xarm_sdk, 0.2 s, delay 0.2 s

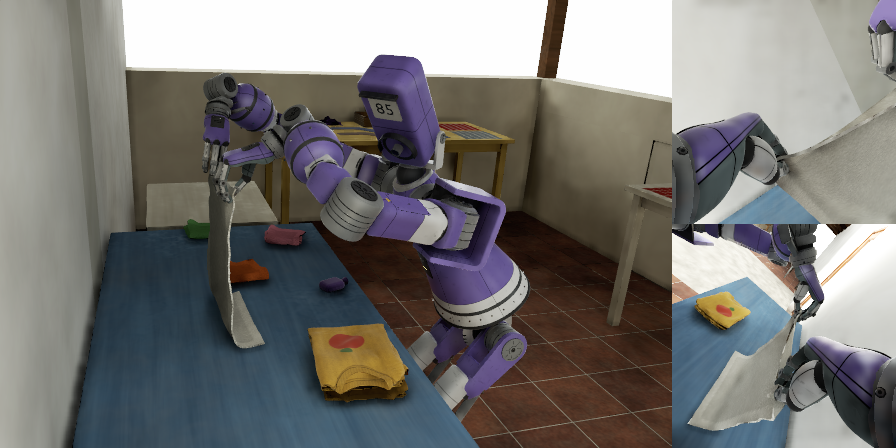R 556 -198 1173, 14 -1 -99, 9 100 0, 0, tips 17 41 123, 23 56 125, 4 57 126, -13 50 122. L 550 33 1173, 27 0 -96, -96 1 -27, 0, tips 11 -46 122, 19 -54 125, 3 -55 125, -13 -49 122. Base. Camera 689 1336 1560, -27 -91 -32, -96 27 5
right.set_servo_cartesian([555.8, -198.4, 1173.0, 179.9, 8.3, 174.7])
right.set_gripper_position(3)
right.move_thumb(16.7, 41.3, 123.1)
right.move_index(22.6, 56.1, 125.2)
right.move_middle(4.5, 56.9, 125.8)
right.move_ring(-12.8, 50.3, 121.9)
left.set_servo_cartesian([549.7, 33.3, 1172.9, -164.2, 0.1, -90.3])
left.set_gripper_position(0)
left.move_thumb(11.0, -46.3, 121.8)
left.move_index(18.6, -54.0, 125.5)
left.move_middle(3.0, -54.9, 124.7)
left.move_ring(-12.7, -48.6, 121.7)
base.move(0.0, 0.0, 0.0)

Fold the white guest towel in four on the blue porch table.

right.set_servo_cartesian([558.3, -199.7, 1170.0, 180.0, 8.3, 174.6])
right.set_gripper_position(0)
right.move_thumb(18.6, 67.7, 110.0)
right.move_index(19.4, 39.1, 117.8)
right.move_middle(4.7, 46.4, 120.7)
right.move_ring(-12.8, 50.4, 121.8)
left.set_servo_cartesian([553.5, 34.6, 1168.9, -164.2, 0.0, -90.2])
left.move_thumb(18.9, -69.2, 110.0)
left.move_index(19.9, -35.9, 117.4)
left.move_middle(4.6, -46.7, 121.3)
left.move_ring(-12.7, -48.5, 121.7)
base.move(-0.1, -0.1, 0.0)
